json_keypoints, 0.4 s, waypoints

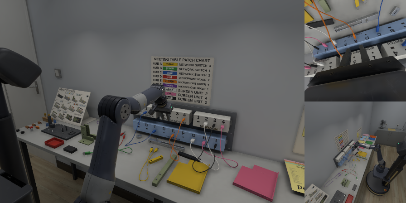R 668 -20 224, 50 -2 -87, 3 100 0, 28. Base. Camera -265 -408 640, 85 44 -29, 46 -89 -1
{"arm": {"points": [607.8, -18.1, 328.0, 667.3, -44.3, 224.3, 668.6, 4.1, 224.1]}, "base": [0.0, 0.0, 0.000]}

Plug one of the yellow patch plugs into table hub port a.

{"arm": {"points": [607.7, -17.1, 328.1, 667.3, -43.4, 224.4, 668.5, 5.0, 224.2]}, "base": [-0.4, 104.7, 0.001]}
